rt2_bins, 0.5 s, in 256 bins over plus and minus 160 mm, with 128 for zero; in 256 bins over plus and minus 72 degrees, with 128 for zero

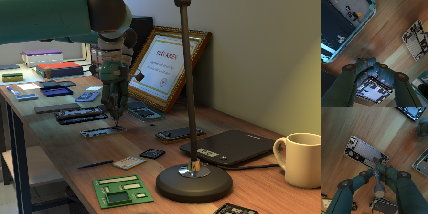R 501 -75 67, 1 0 -100, 83 56 0, 4, tips 0 -10 145, 12 11 146, -12 12 146. L 549 66 34, -28 -12 -95, -70 -65 29, 0, tips 0 6 145, 12 -4 146, -12 -3 146. Base. Camera 71 -1256 391, 43 87 -25, 89 -45 -2

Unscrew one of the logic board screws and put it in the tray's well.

0 130 126 128 128 129 224 255 128 128 128 128 128 128 128 128 128 128 128 128 128 128 128 255 128 128 128 128 128 128 128 128 128 128 128 128
